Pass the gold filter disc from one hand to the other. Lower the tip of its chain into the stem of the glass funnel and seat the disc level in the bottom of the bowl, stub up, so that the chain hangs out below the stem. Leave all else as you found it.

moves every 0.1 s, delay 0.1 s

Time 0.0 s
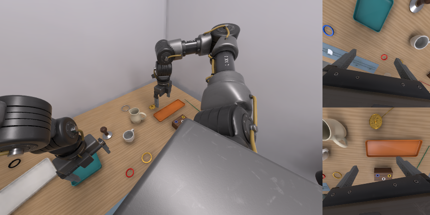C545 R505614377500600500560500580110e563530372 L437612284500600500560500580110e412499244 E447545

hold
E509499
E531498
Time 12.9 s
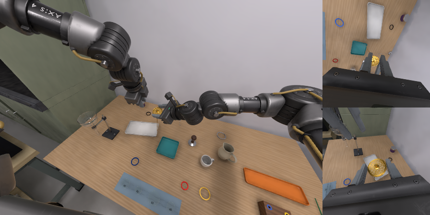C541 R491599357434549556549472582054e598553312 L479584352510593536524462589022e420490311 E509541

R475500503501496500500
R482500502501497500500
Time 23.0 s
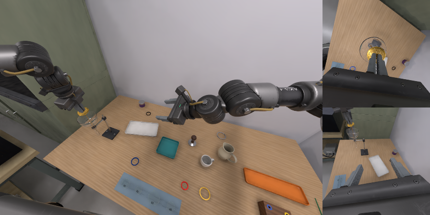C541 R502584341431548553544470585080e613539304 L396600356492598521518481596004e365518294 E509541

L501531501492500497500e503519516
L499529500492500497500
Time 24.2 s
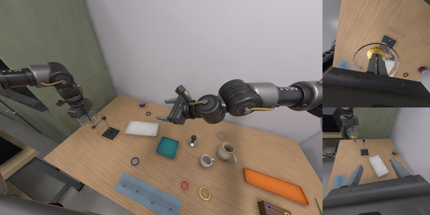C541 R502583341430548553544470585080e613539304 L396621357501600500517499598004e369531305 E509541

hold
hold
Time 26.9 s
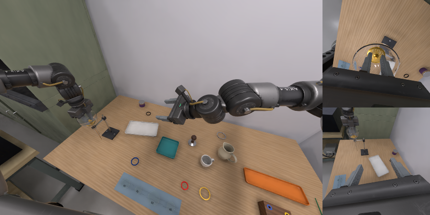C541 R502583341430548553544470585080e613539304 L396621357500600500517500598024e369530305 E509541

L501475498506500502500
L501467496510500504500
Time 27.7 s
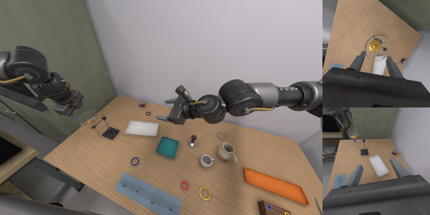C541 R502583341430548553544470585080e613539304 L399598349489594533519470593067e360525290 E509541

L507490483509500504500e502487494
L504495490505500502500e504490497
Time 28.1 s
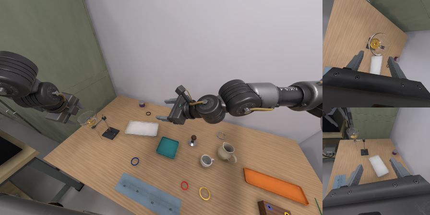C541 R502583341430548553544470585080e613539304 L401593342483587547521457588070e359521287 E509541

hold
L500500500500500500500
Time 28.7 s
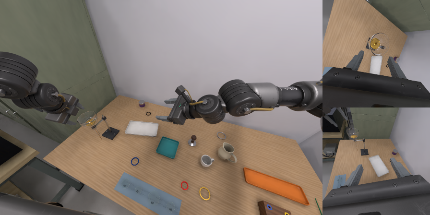C541 R502583341430548553544470585080e613539304 L401593341483587547521457588070e360521287 E509541

hold
hold
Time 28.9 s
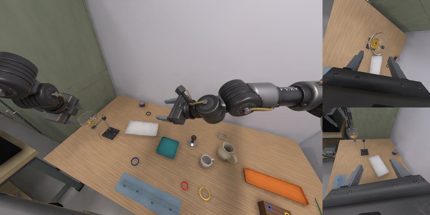C541 R502583341430548553544470585080e613539304 L401593341483587547521457588070e360521287 E509541

hold
hold
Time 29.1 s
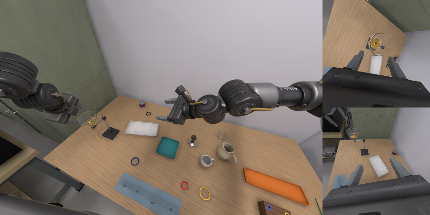C541 R502583341431548553544470585080e613539304 L401593341483587547521457588070e360521287 E509541

done
